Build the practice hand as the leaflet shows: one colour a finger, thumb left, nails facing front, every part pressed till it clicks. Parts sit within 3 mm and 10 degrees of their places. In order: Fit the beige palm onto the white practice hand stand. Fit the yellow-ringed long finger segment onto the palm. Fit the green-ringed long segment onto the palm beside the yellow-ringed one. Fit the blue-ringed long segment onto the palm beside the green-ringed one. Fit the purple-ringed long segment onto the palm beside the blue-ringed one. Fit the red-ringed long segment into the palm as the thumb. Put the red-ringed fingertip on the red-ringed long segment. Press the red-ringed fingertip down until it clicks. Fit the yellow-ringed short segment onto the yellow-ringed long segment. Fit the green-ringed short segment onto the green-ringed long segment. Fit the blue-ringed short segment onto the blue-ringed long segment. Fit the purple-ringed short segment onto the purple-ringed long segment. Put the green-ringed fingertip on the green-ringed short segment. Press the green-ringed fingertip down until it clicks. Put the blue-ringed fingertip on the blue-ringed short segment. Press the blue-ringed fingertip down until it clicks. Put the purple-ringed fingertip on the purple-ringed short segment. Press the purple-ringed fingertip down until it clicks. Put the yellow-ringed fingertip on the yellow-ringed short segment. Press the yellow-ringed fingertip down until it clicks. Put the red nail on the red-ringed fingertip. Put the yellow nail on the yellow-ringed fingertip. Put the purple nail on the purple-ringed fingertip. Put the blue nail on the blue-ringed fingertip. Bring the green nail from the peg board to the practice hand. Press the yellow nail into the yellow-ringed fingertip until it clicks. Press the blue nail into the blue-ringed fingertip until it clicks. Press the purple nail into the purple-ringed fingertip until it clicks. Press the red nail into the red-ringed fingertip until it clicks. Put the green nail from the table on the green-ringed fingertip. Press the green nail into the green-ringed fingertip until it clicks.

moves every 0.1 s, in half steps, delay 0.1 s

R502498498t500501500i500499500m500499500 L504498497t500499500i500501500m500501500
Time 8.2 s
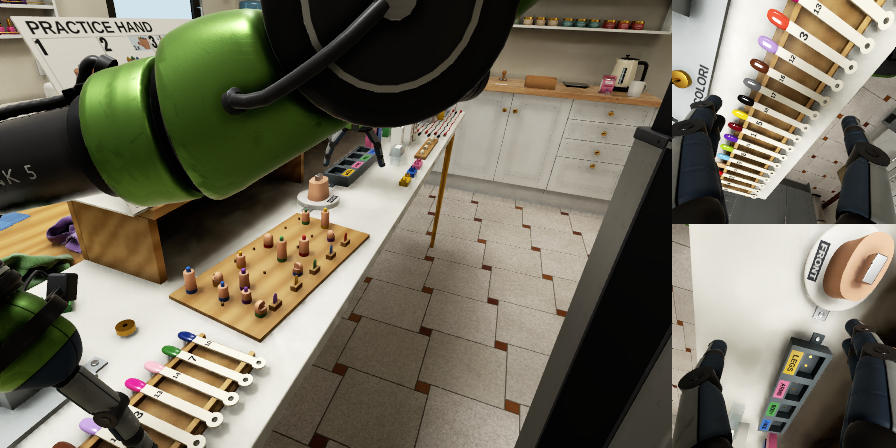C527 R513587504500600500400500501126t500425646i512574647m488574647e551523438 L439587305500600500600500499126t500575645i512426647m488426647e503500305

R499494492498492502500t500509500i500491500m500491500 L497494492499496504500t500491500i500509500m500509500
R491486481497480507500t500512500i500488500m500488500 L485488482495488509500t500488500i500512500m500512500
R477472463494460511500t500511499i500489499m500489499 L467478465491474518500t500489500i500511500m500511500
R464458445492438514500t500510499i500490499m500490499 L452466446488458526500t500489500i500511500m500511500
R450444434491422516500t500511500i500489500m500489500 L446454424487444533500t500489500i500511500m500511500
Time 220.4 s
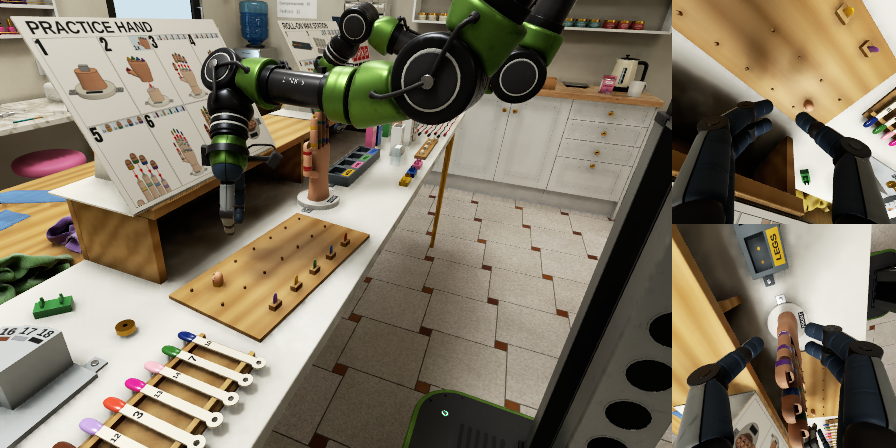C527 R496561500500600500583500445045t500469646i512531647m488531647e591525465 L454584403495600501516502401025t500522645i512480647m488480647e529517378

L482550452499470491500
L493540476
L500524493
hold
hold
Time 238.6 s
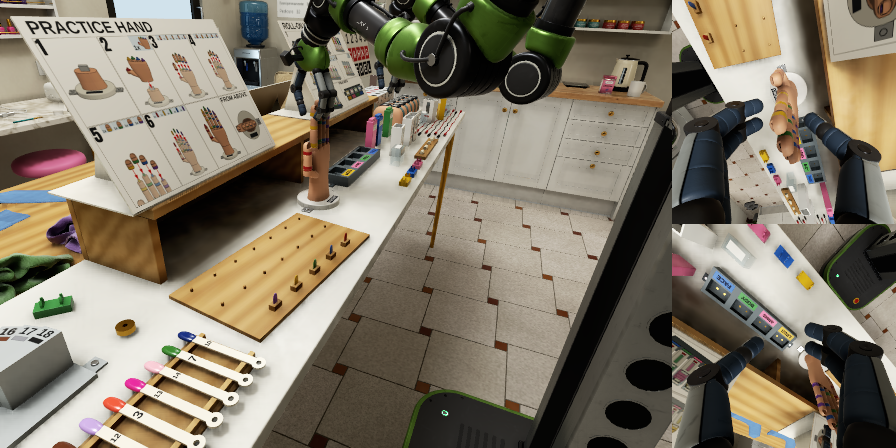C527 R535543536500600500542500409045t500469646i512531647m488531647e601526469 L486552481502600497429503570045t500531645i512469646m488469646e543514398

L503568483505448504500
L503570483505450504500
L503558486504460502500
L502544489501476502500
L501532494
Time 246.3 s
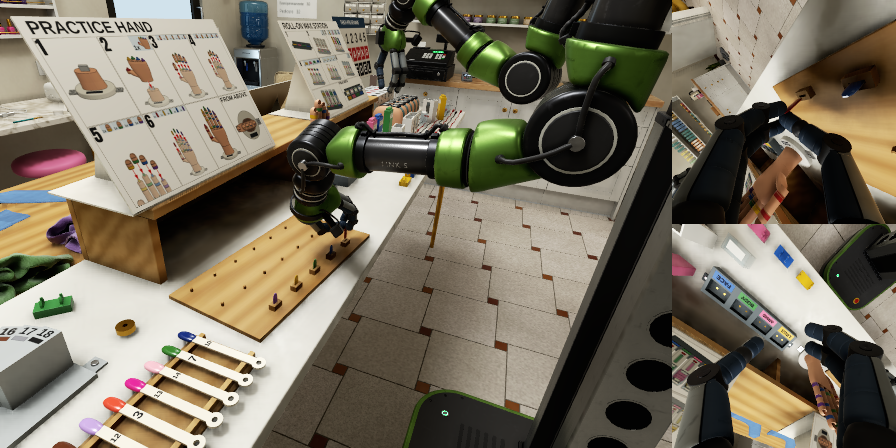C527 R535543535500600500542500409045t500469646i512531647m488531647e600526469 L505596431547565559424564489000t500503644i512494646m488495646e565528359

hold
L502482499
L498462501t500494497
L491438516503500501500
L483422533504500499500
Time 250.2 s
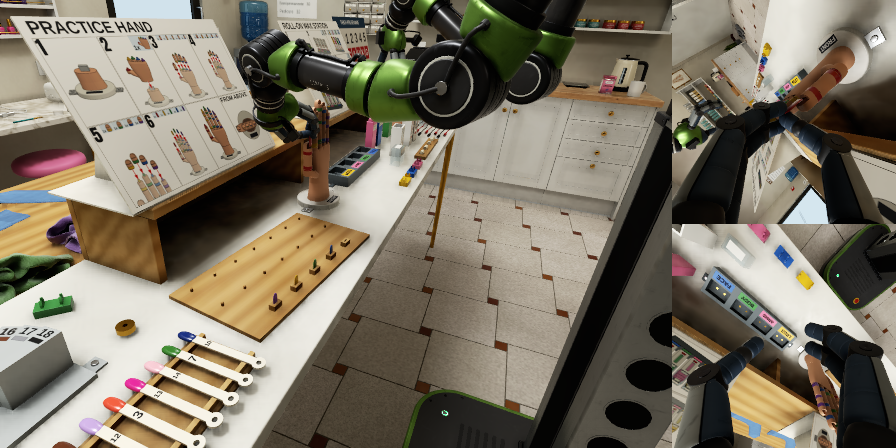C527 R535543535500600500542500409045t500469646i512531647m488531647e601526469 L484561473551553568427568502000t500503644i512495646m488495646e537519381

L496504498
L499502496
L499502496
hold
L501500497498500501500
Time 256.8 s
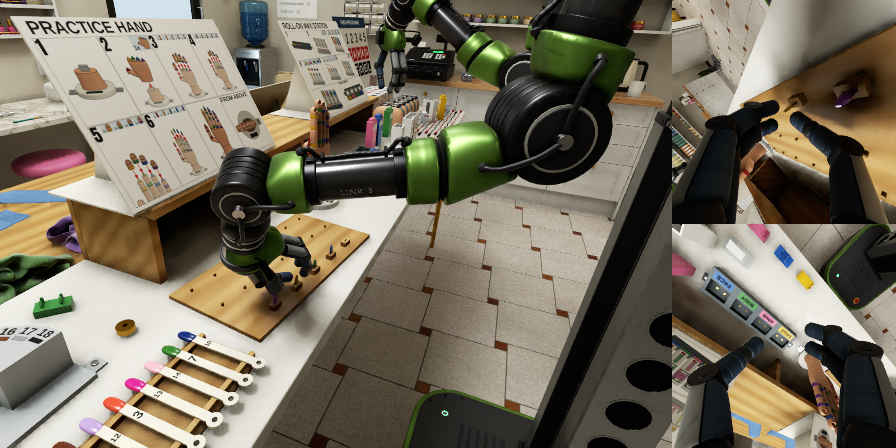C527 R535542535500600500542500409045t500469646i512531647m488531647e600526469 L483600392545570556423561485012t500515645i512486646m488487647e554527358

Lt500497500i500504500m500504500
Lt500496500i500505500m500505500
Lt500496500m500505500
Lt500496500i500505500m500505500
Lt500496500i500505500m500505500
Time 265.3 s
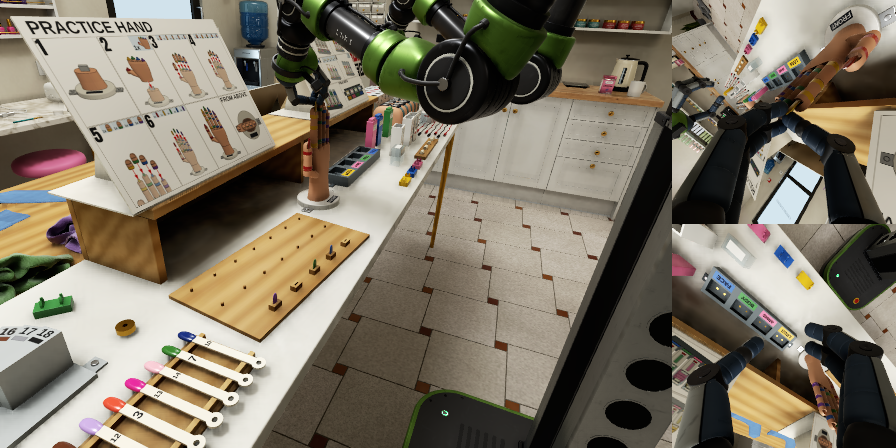C527 R535543536500600500542500409045t500469646i512531647m488531647e601526469 L487543481531566568422559479000t500507644i512495646m488497646e541519386

Lt500504500i500496500m500495500
Li500496500
Li500496500m500495500
Lt500501501m500496501
Lt500501501
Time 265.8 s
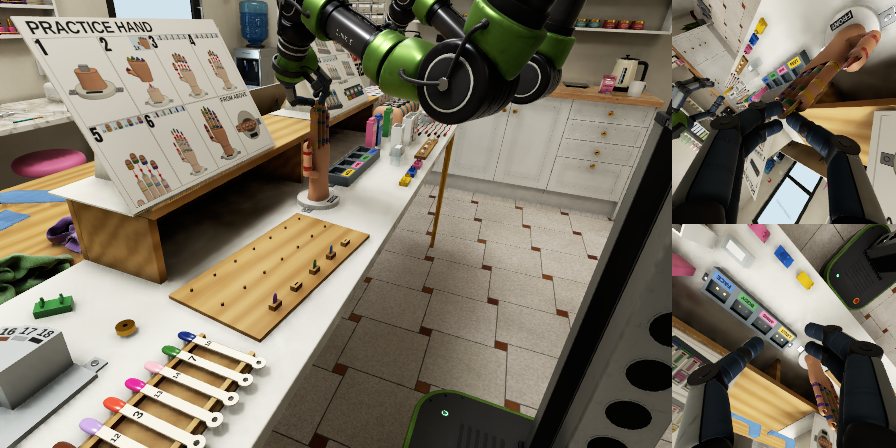C527 R535543536500600500542500409045t500469646i512531647m488531647e601526469 L487544481531566568422559479004t500511645i512489646m488491646e541519386

L502496496
L501486490m500499500
L499478477498500501500t500501500
L494486444496500501500m500499500
L492504412492502503500t500503500i500497500m500497500
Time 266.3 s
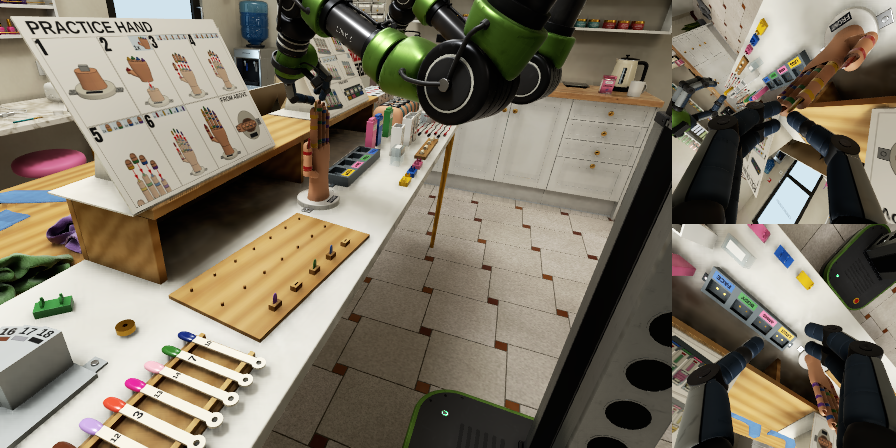C527 R535543536500600500542500409045t500469646i512531647m488531647e601526469 L487541479531567568421558479006t500512645i512489646m488489646e541519385

L490526387486502504500
L490540380483502507500
L488550381478504507500
L490556384477504508500
L489560385475504509500
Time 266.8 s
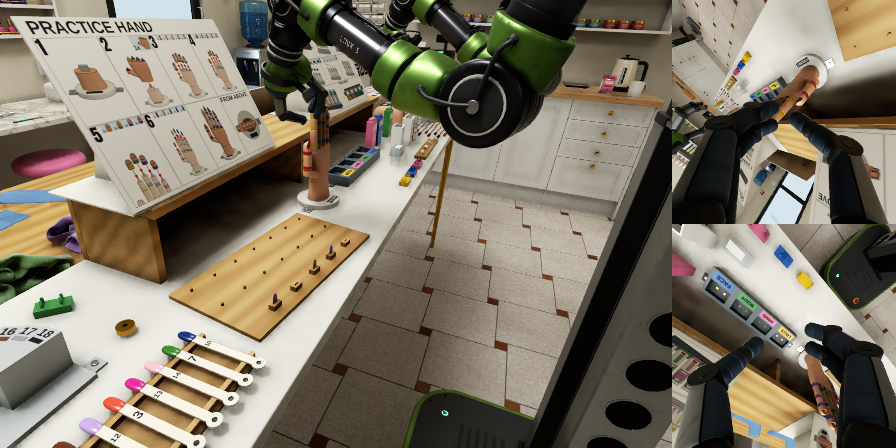C527 R535542535500600500542500409045t500469646i512531647m488531647e601526469 L484549455529575559419552474012t500515645i512486646m488486646e546523376

L490562387475504509500
L490562387475504509500
L490560387474504508500
L489560385472504509500
L489560385472506509500
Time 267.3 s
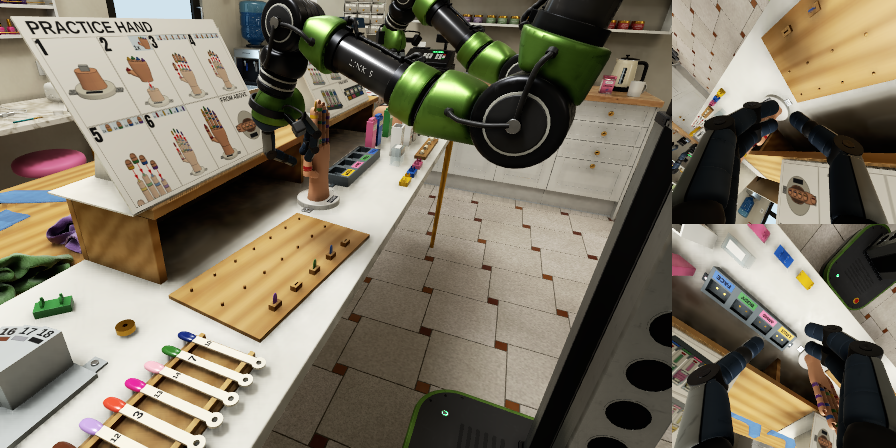C527 R535542535500600500542500409045t500469646i512531647m488531647e601526469 L482562429526587543415541467012t500515645i512486646m488486647e553526367

L490562387475506509500
L491562388475504509500
L491562388475504509500
L490562387472504509500
L490562387474504508500
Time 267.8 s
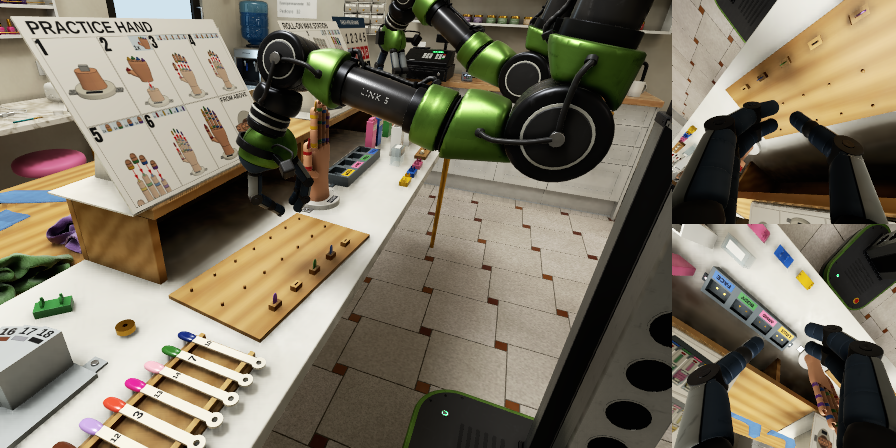C527 R535542535500600500542500409045t500469646i512531647m488531647e601526469 L479578402521595522411528464012t500515645i512486646m488486647e561528360

L489560390474504508500
L491560400477504508500
L492558416481504508500
L496552447487502506500
L498544472
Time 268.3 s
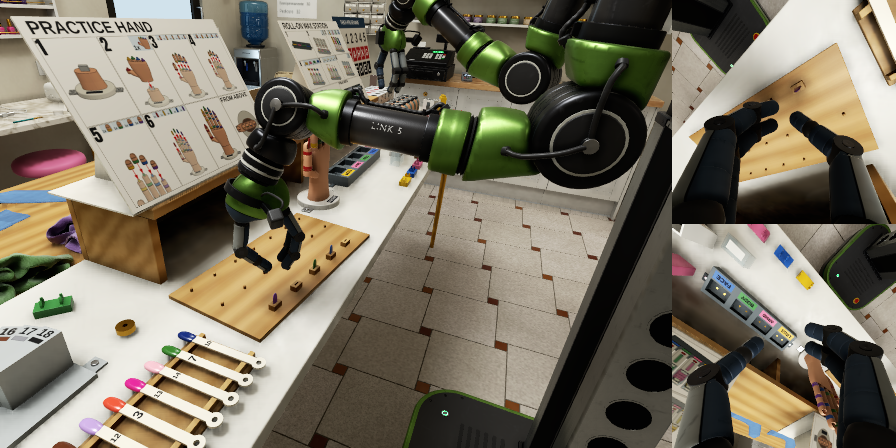C527 R535542535500600500542500409045t500469646i512531647m488531647e600526469 L476590382517598507409518463012t500515645i512486646m488486647e565528358

L500528493
hold
hold
hold
hold
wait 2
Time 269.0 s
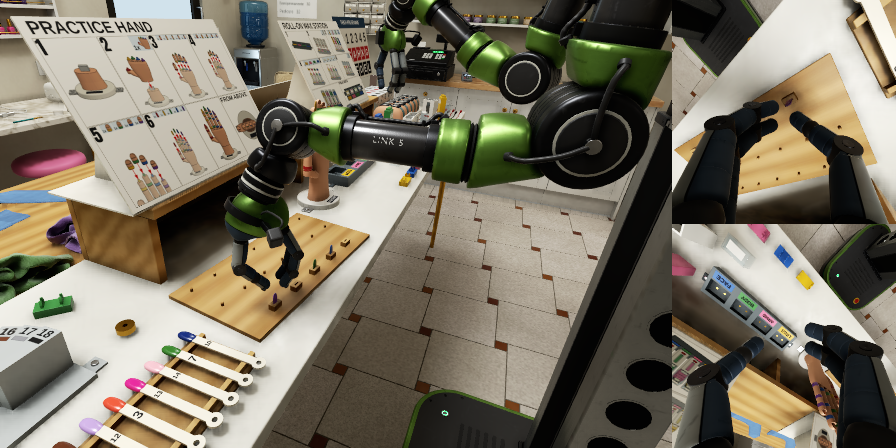C527 R535542535500600500542500409045t500469646i512531647m488531647e600526469 L476595380516599505409516462012t500515645i512486646m488486647e565528358

hold
hold
L503500501
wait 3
L502510499
L501522497499500498500
L501530497
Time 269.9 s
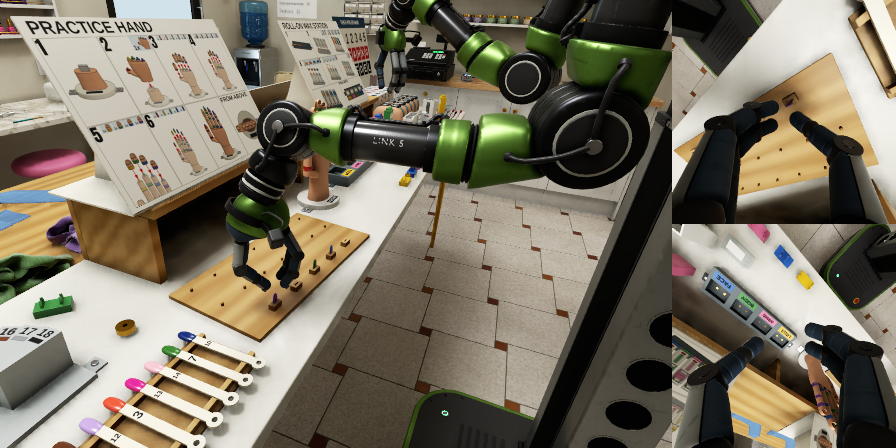C527 R535542535500600500542500409045t500469646i512531647m488531647e600526469 L476596380516599505409516462012t500515645i512486646m488486647e565528358

L501528497
L502518499
hold
hold
Lt500496500i500503500m500504500
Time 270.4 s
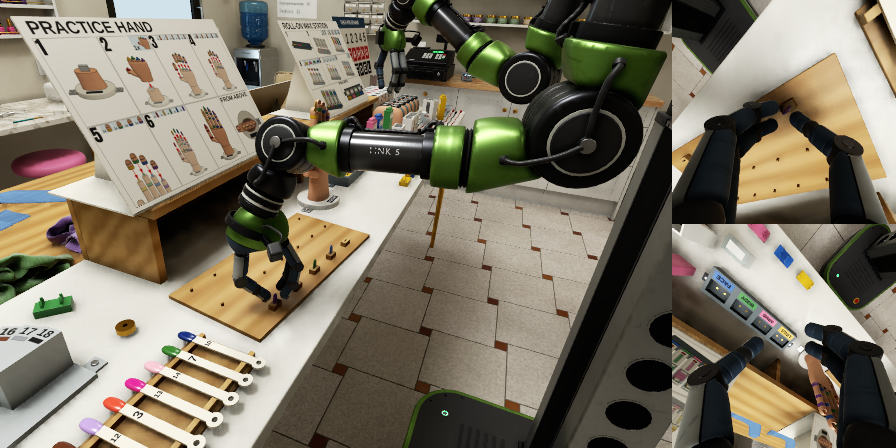C527 R535542535500600500542500409045t500469646i512531647m488531647e600526469 L476601380516599505409517462012t500515645i512486646m488486647e564528358

Lt500495500i500504500m500505500
Lt500495500i500504500m500505500
Lt500495500i500504500m500505500
Lt500495500i500504500m500505500
Lt500496500i500504500m500504500
Li500504500m500503500
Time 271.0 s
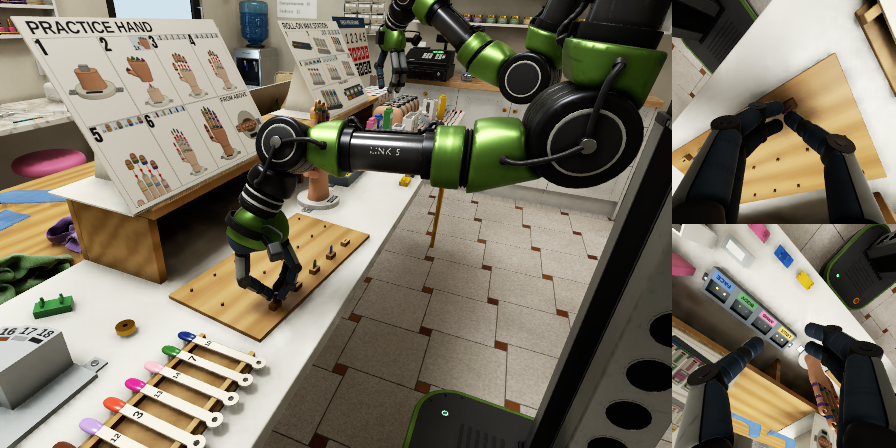C527 R535542535500600500542500409045t500469646i512531647m488531647e600526469 L476601380516599505409517462000t500508646i512491646m488493647e564528358

Lt500498499i500501499m500502499
Lt500495497i500503498m500504498
L502496499t500492496i500505498m500506497
L502490499i500505498
L502484499i500505498
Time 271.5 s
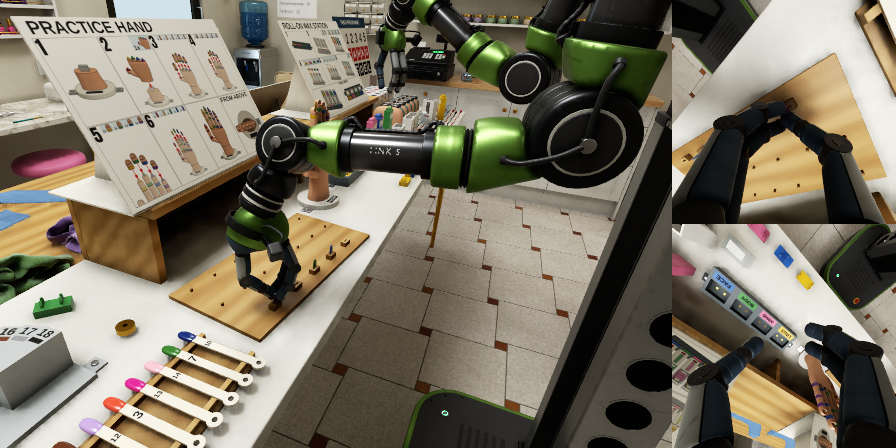C527 R535542535500600500542500409045t500469646i512531647m488531647e600526469 L476601380516599505409517462000t500505644i512493646m488496646e564528358

L502480499i500505498
L502482499
L502486499
L502490499
hold
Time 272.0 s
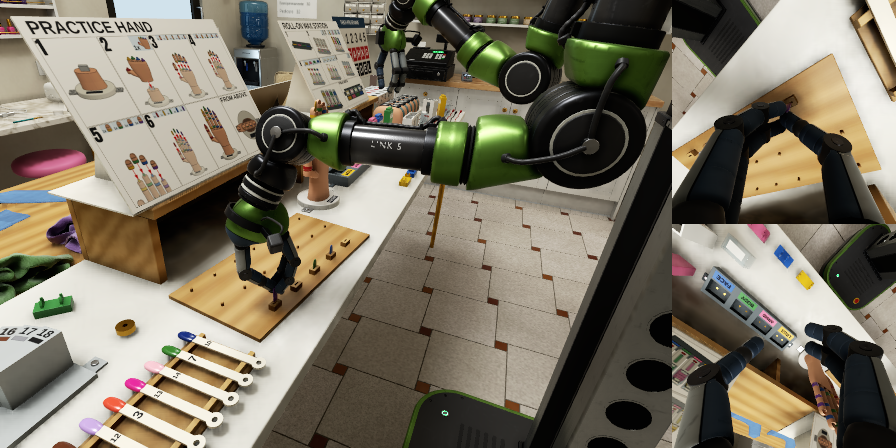C527 R535542535500600500542500409045t500469646i512531647m488531647e600526469 L476597380516599505409517462000t500504644i512494646m488496646e565528358

hold
hold
L502500499
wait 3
L501480502
L502460506
L506436527499500503500
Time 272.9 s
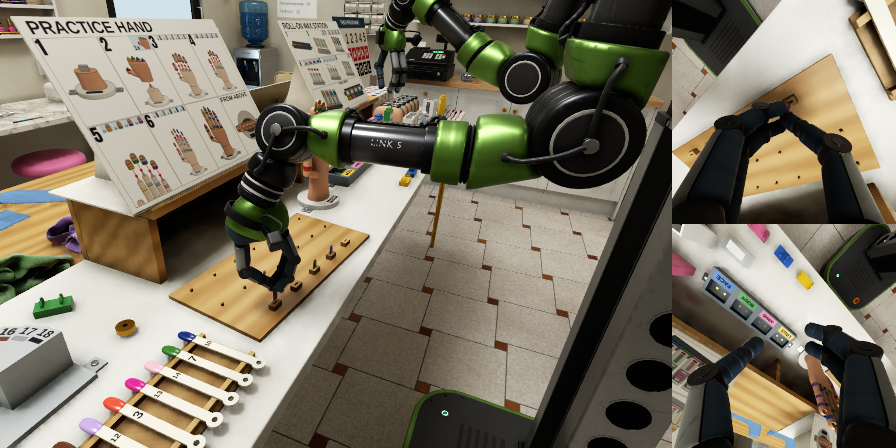C527 R535542535500600500542500409045t500469646i512531647m488531647e600526469 L476595380516599505409517462000t500504644i512494646m488496646e565528358

L512424554
L516418583497500502500
L519422600497500502500
L520426609495500503500i500506498
L519428612
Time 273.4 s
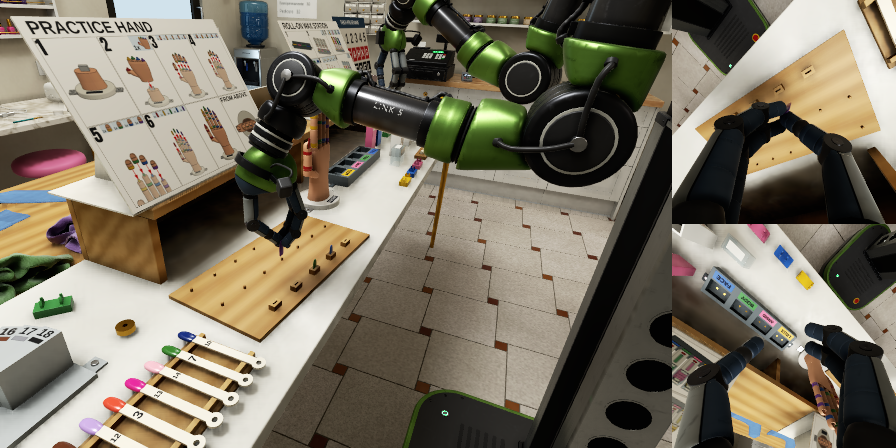C527 R535542535500600500542500409045t500469646i512531647m488531647e600526469 L478580393514599503409514462000t500504644i512494646m488496646e564528359

L519426612497500502500
L519426612497498502500
L521426611497498502500
L521428611497498502500
L521428611497500502500
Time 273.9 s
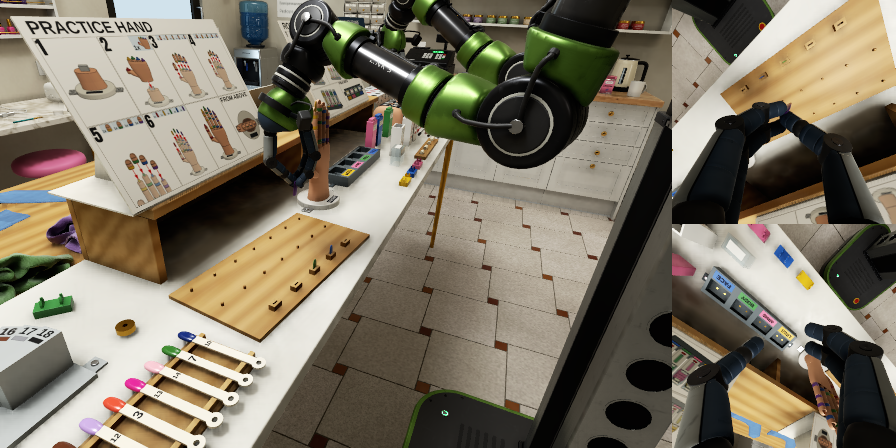C527 R535542535500600500542500409045t500469646i512531647m488531647e601526469 L482563420511599500409510461000t500504644i512494646m488496646e553526372

L521426611497500502500
L521426611498500504500i500506497
L521426611498500504500
L521428611499500506500
L521428611503500508500
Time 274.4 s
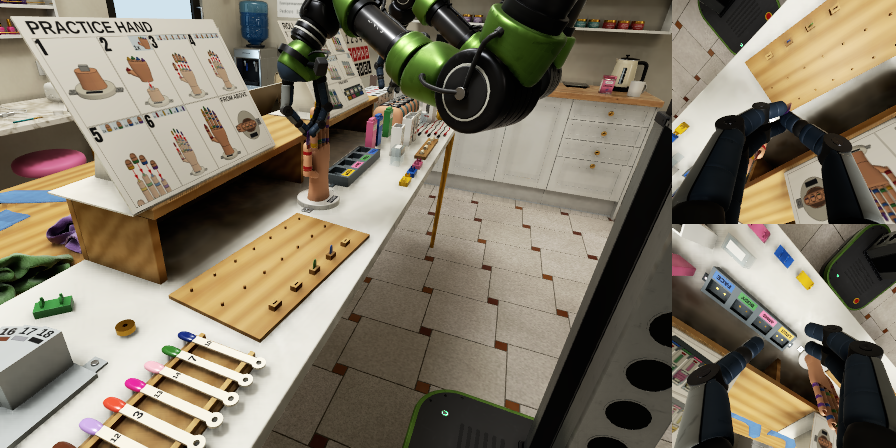C527 R535543536500600500542500409045t500469646i512531647m488531647e601526469 L486549443508600497408507461000t500504644i512495646m488496646e547521386

L522436613504500509500
L522446617506500508500
L524466623499498503500t500495498
L522482627493498497500
L521494630492500496500
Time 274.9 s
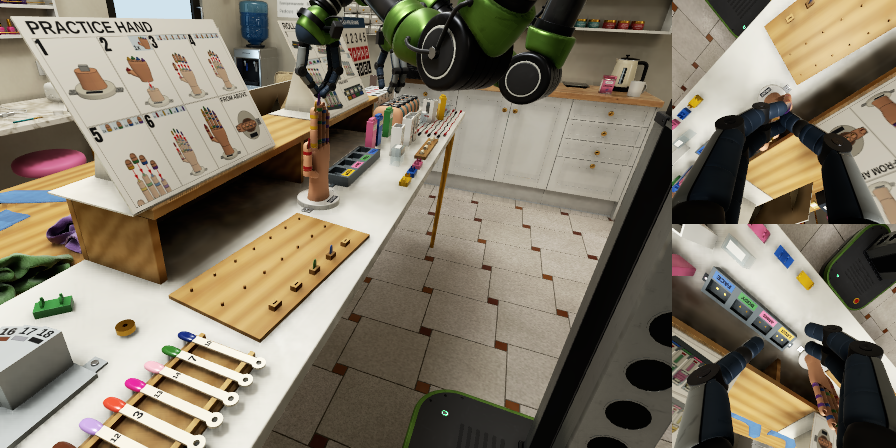C527 R535543536500600500542500409045t500469646i512531647m488531647e601526469 L491536469503600498408502460000t500504644i512495646m488496646e543510405

L522498627493500497500
L521504611
L517508587
L513524552
L505538523
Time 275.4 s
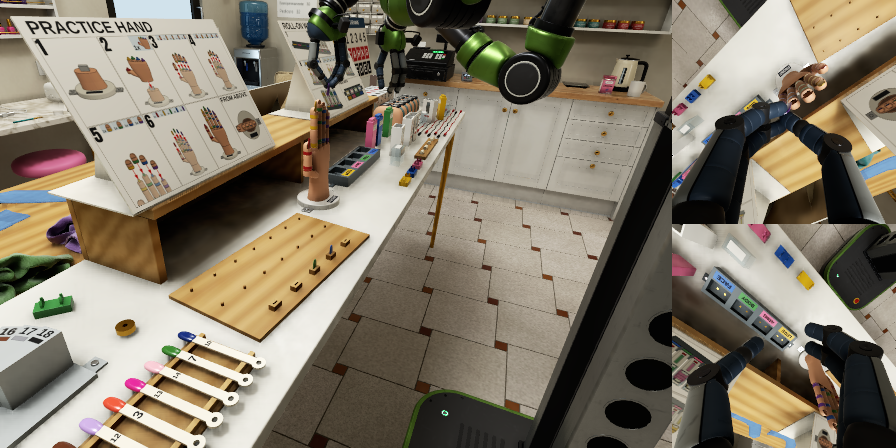C527 R535543536500600500542500409045t500469646i512531647m488531647e601526469 L495537497505600492409502460000t500504645i512495646m488496646e541488429

L502542503
L501534497
L501522497
L501514497
L502506496
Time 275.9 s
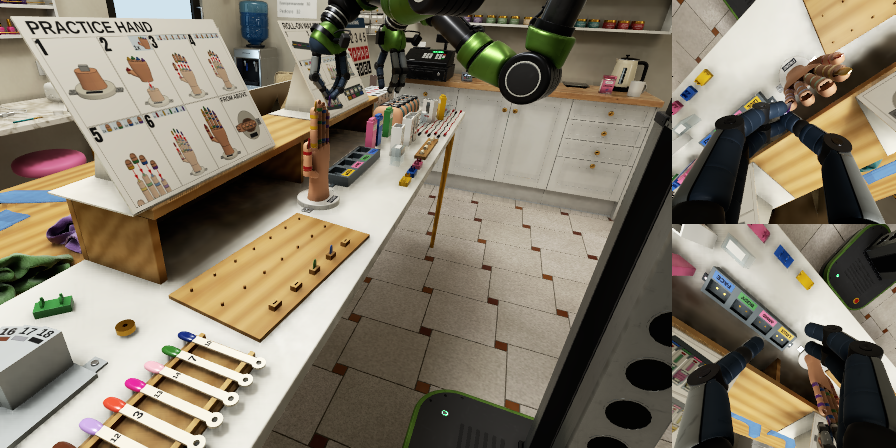C527 R535543535500600500542500409045t500469646i512531647m488531647e601526469 L496544499505600493409502460000t500504645i512495646m488496646e541488429

L502504496
hold
L502500496498500501500
hold
hold
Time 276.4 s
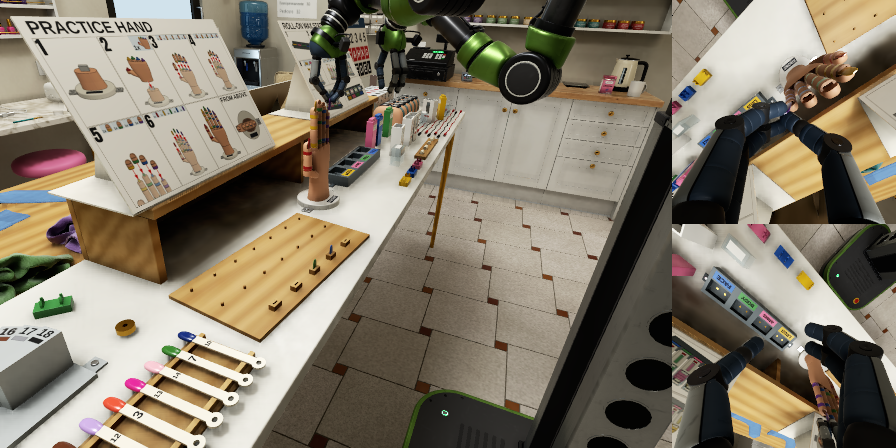C527 R535543536500600500542500409045t500469646i512531647m488531647e601526469 L496545499505600493408502460000t500504645i512495646m488496646e541487429

L501498497
hold
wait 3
L501496494
L500496493
hold
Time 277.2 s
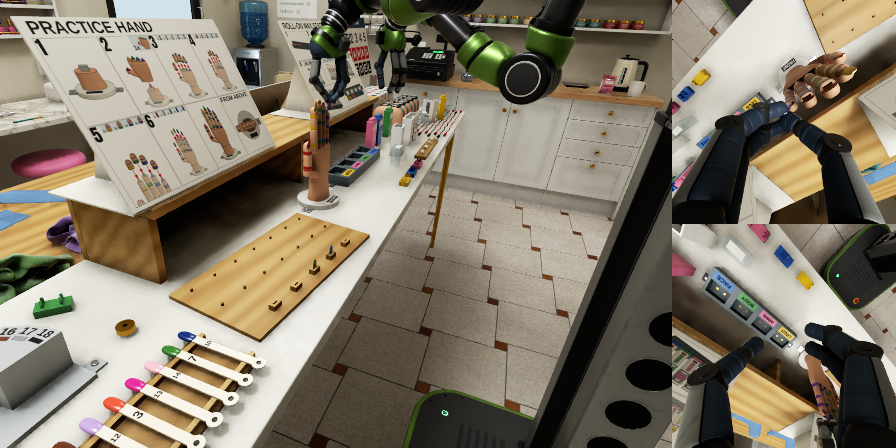C527 R535543536500600500542500409045t500469646i512531647m488531647e601526469 L496545499505600492409501460000t500504645i512495646m488496646e541487429

L501498494
hold
hold
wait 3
L501502497502502503500
L501506497505502504500
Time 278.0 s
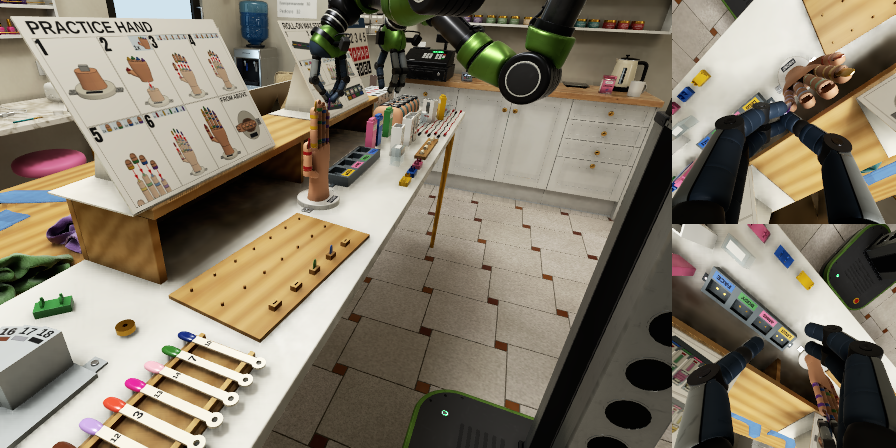C527 R535543536500600500542500409045t500469646i512531647m488531647e601526469 L495545499504600493408501460000t500504645i512495646m488496646e541488429

L499508498
L499506498502500503500
L500504500501500502500
hold
L502500499
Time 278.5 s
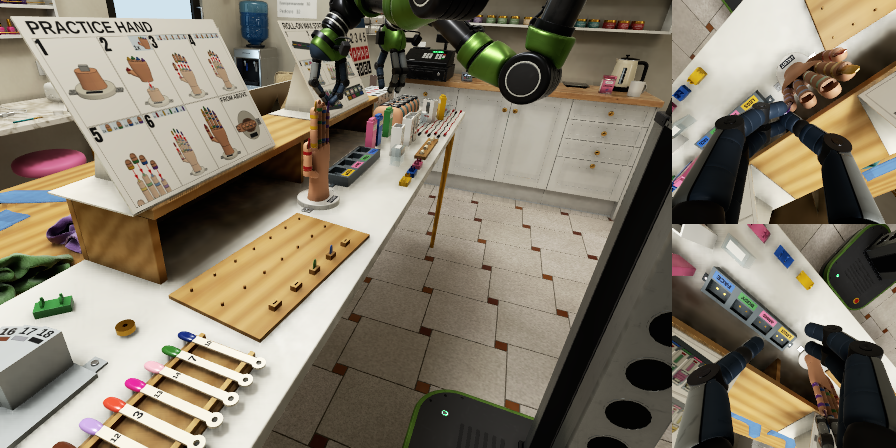C527 R535543536500600500542500409045t500469646i512531647m488531647e601526469 L495547499502600494408500461000t500504645i512495646m488496646e541489428

L502500499
L501502497503500498500
L501502494508500497500
L499502491511500495500
L499502491513500494500
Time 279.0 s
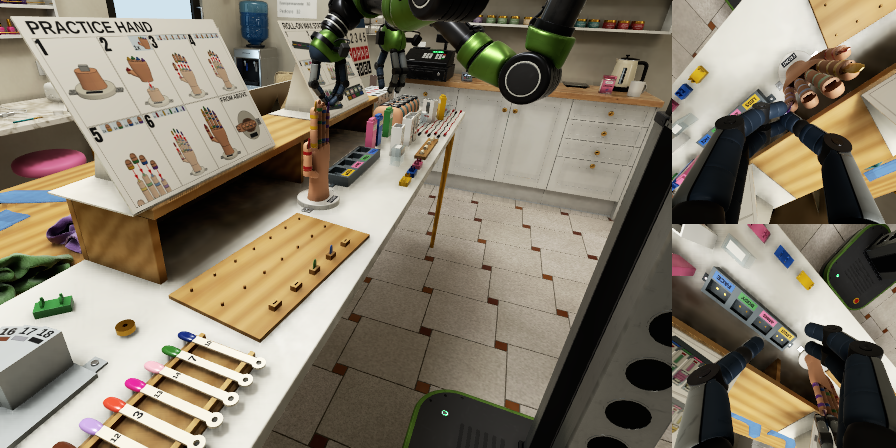C527 R535543536500600500542500409045t500469646i512531647m488531647e601526469 L495548499504600498408503461000t500504645i512495646m488497646e541491427

hold
L501500494505500497500
hold
hold
hold
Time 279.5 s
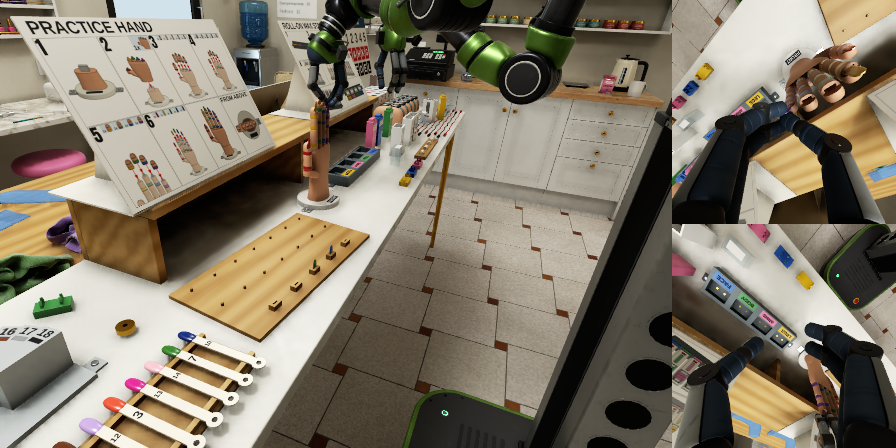C527 R535543536500600500542500409045t500469646i512531647m488531647e601526469 L495548499506600502408507461000t500504645i512495646m488497646e541493425

hold
hold
Lt500496498i500504498m500504498
Lt500499499i500501499m500501499
Lt500501500i500499500m500499500
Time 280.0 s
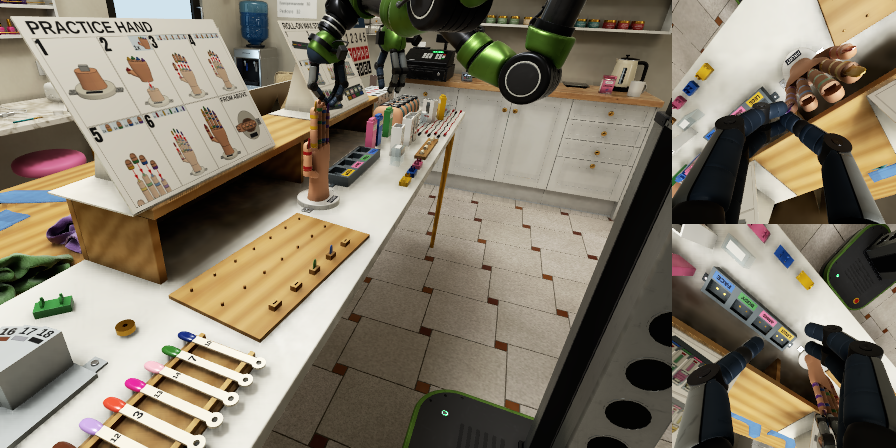C527 R535543536500600500542500409045t500469646i512531647m488531647e601526469 L495548499506600502408507461000t500504644i512495646m488497646e541493424

Lt500502500i500498500m500498500
Lt500503500i500497500m500497500
Lt500504500i500496500m500496500
Lt500504500
Lt500504500i500499500m500496500
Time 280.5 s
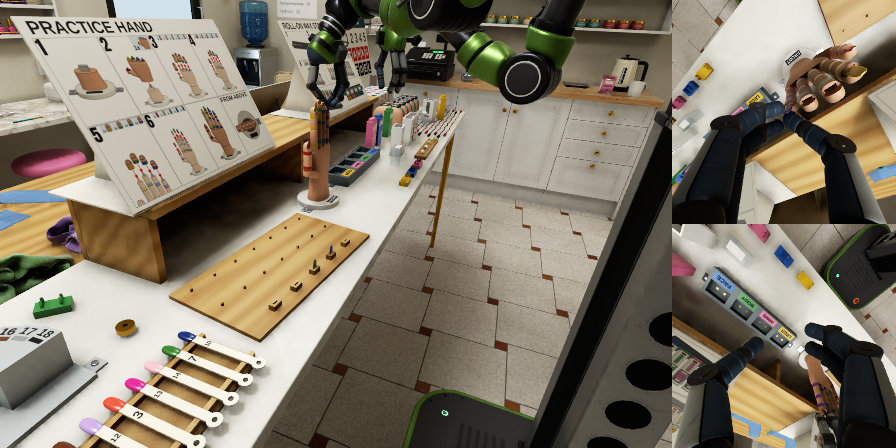C527 R535543536500600500542500409045t500469646i512531647m488531647e601526469 L495548499506600502408507461001t500509644i512490646m488492646e541493424

Lt500503501i500499501
Lm500498501
L501494497i500499501
L501478497
L500462493m500499500
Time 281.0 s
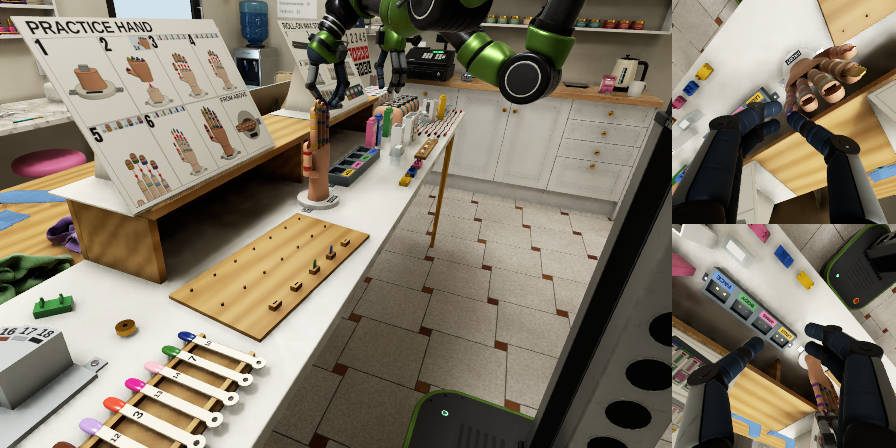C527 R535543536500600500542500409045t500469646i512531647m488531647e601526469 L495548499506600502408507461006t500512645i512489647m488489647e541493424

L502456474
L505462446
L505480410
L507494380501500497500
L507506363
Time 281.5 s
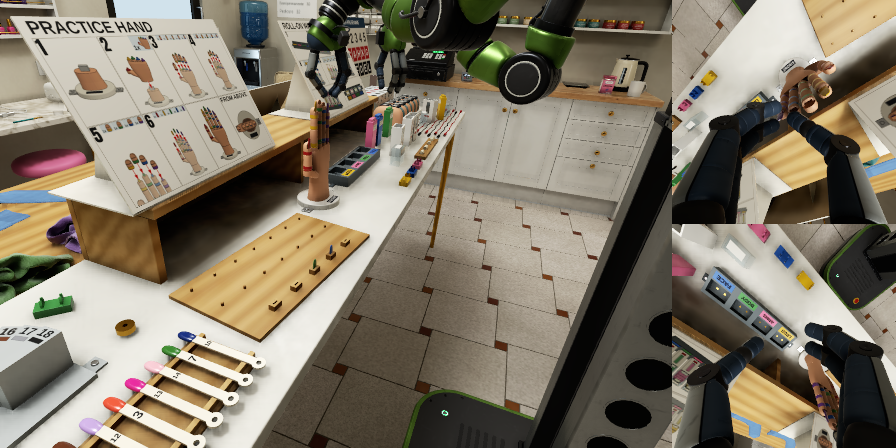C527 R535543536500600500542500409045t500469646i512531647m488531647e601526469 L495541486506600502408507461007t500512645i512489647m488488647e543504415

L508514360t500503500i500497500m500498500
L509530365
L507546370499502496500
L507568380
L505584391501502494500
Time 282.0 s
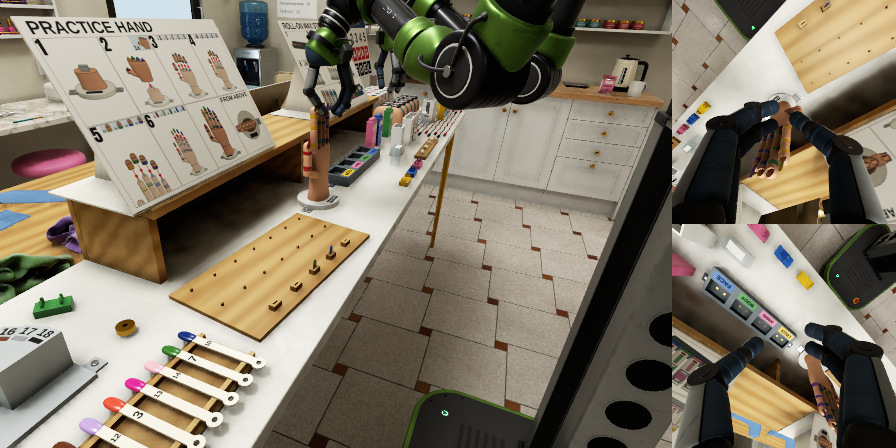C527 R535543536500600500542500409045t500469646i512531647m488531647e601526469 L497548457509600503408509462012t500515645i512486647m488486647e549519391

L506596400501500494500
L506600405
L506602405499500496500
L505602406502500496500
L505602406502500496500
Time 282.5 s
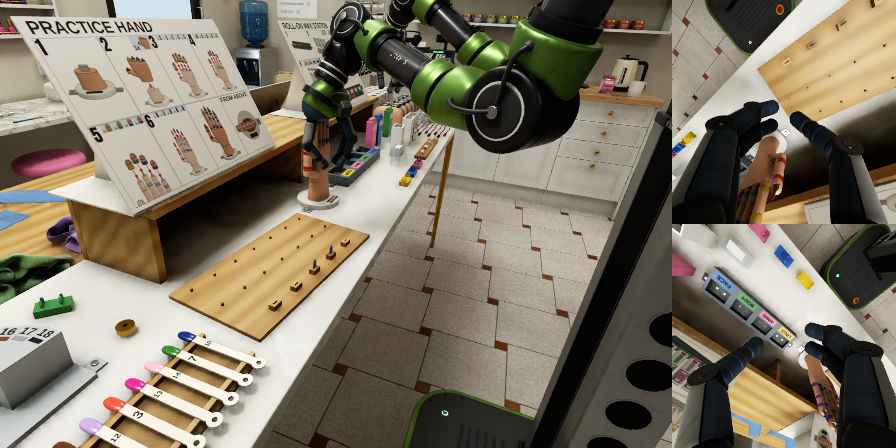C527 R535543536500600500542500409045t500469646i512531647m488531647e601526469 L498570436513599504409513462012t500515645i512486647m488486647e557526372

L506600407502502496500
L505594417
L504588430501500497500
L503572455502500499500
L503554476
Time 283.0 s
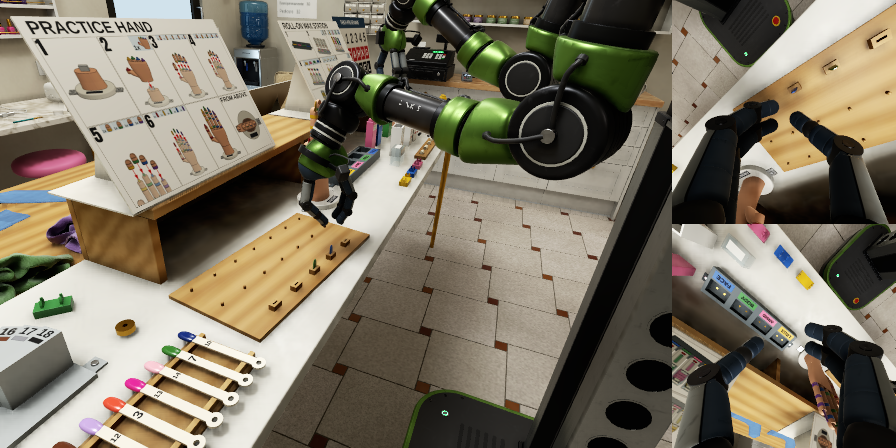C527 R535542535500600500542500409045t500469646i512531647m488531647e600526469 L498591420516599505409516462012t500515645i512486647m488486647e565528361

L502530492
hold
hold
L502500499
hold
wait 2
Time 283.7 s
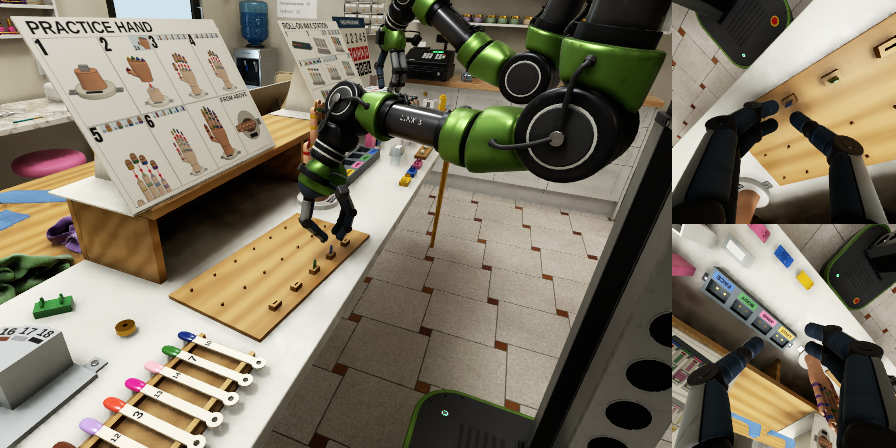C527 R535543535500600500542500409045t500469646i512531647m488531647e600526469 L498595419515599505409516463012t500515645i512486647m488486647e565528360

hold
hold
L503500501
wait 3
L499510498
L499522498499500498500
L499528498
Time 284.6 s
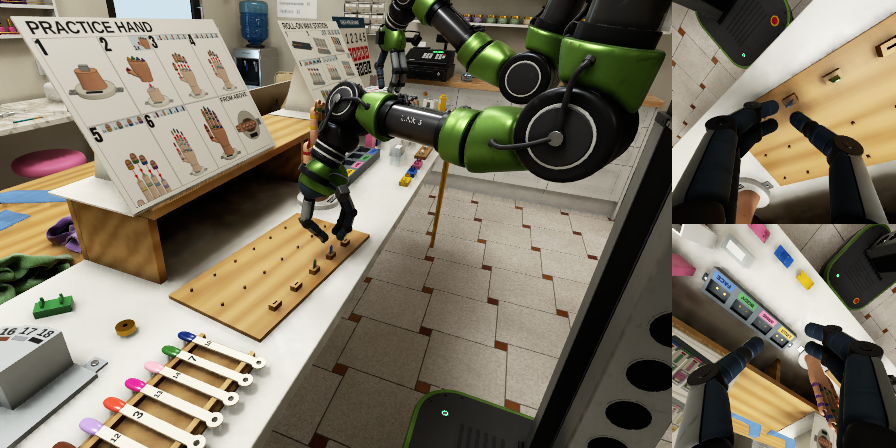C527 R535542535500600500542500409045t500469646i512531647m488531647e600526469 L498596419515599505409516463012t500515645i512486647m488486647e565528361

L500526500
L500518500
hold
hold
Lt500496500i500505500m500504500
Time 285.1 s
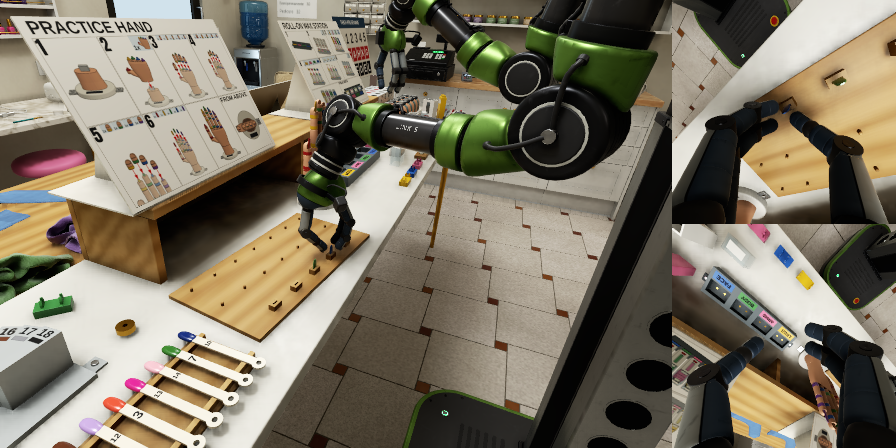C527 R535543535500600500542500409045t500469646i512531647m488531647e600526469 L498601419516599505409517463012t500515645i512486647m488486647e564528362

Lt500495500i500506500m500505500
Lt500495500i500506500m500505500
Lt500495500i500506500m500505500
Lt500495500i500505500m500505500
Lt500498499i500502499m500502499
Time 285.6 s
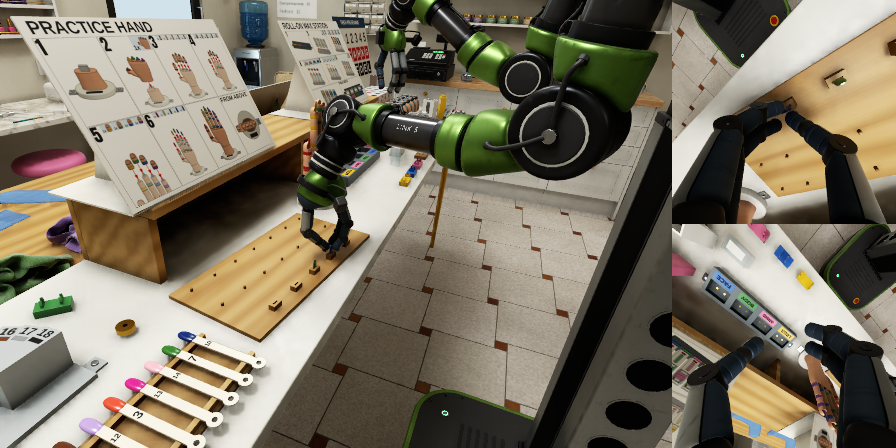C527 R535543535500600500542500409045t500469646i512531647m488531647e600526469 L498601419516599505409517463000t500509646i512493647m488492647e564528362

Lt500495498i500505498m500504498
L502494499t500493497i500506497m500505498
L502490499t500494497
L502484499i500506498
L502482499t500495498
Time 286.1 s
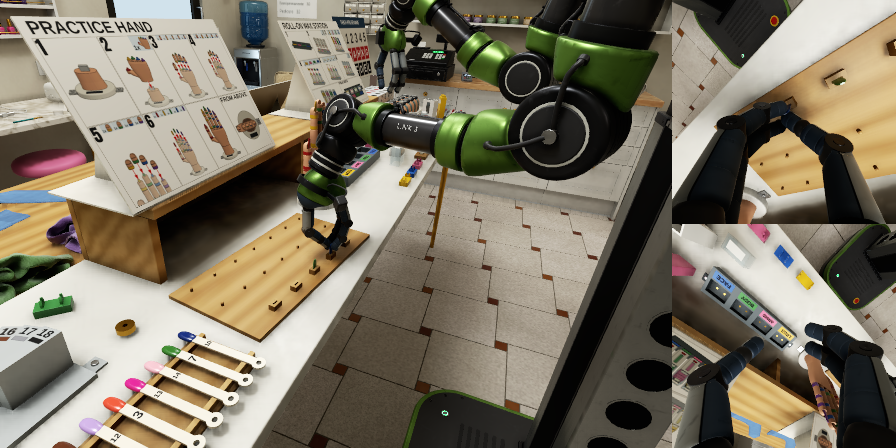C527 R535543535500600500542500409045t500469646i512531647m488531647e600526469 L498600419516599505409517463000t500505644i512495646m488496646e564528361

L502482499i500506497m500504498
L501484497i500506497
Lt500494497
hold
Li500506497
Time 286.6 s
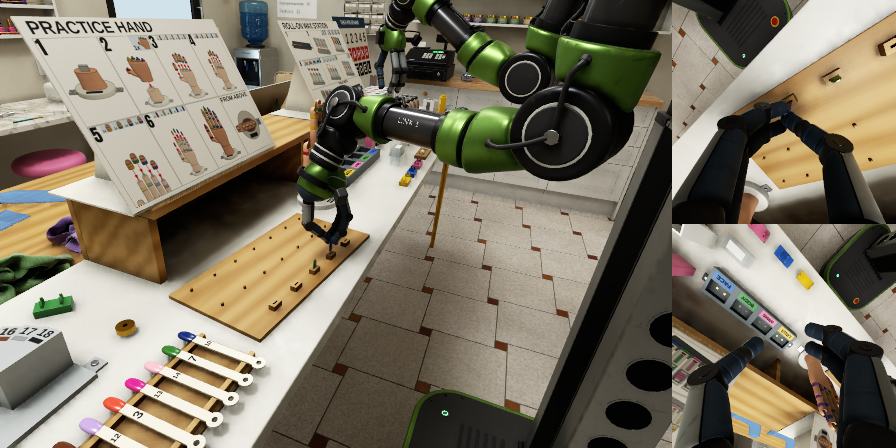C527 R535542535500600500542500409045t500469646i512531647m488531647e600526469 L498597419516599505409517463000t500505644i512495646m488497645e565528361

Li500507497
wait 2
L503480501
L502460503
L499430517503500501500
L499410534
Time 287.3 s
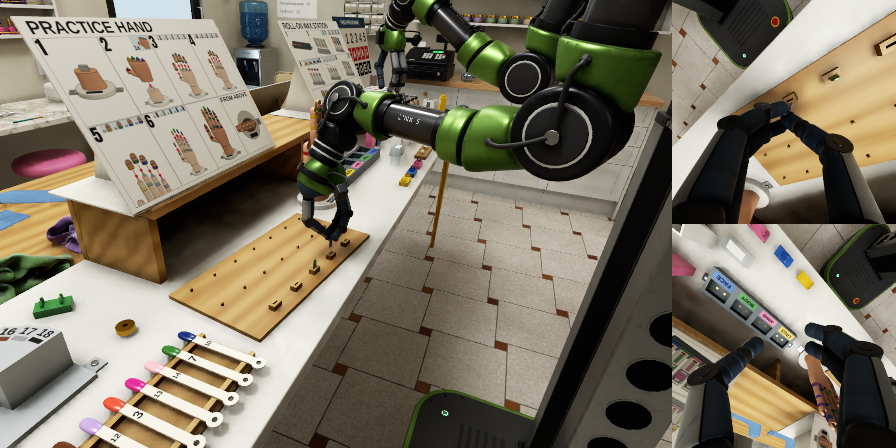C527 R535543535500600500542500409045t500469646i512531647m488531647e600526469 L498593420516599505409517463000t500505644i512495646m488497645e565528361

L497396557504500499500
L497394572506500498500
L495394580508500497500
L494396581508500497500
L494394581508502497500
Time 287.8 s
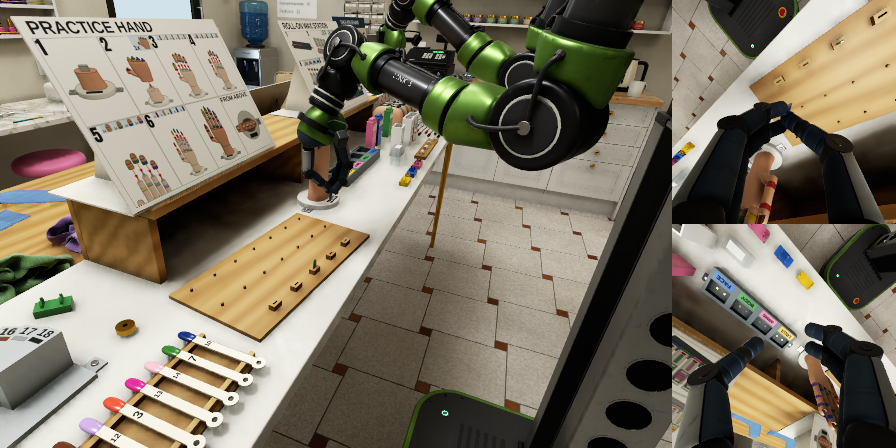C527 R535543535500600500542500409045t500469646i512531647m488531647e600526469 L497573432516598508409518463000t500505644i512495646m488497645e559527368

L494394581506502498500
L495394580506502498500
L497396582508500497500
L494400585509500499500
L494408593509500499500
